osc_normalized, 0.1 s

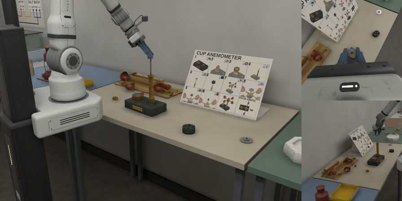R 468 -44 292, 43 -44 -79, -71 -70 0, 27. Base. Camera -444 -1187 594, 58 74 -34, 78 -63 -2

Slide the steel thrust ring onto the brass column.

[-0.001, -0.001, -0.010, 0.000, 0.000, 0.000, 1.00, 0.000, 0.000, 0.000]
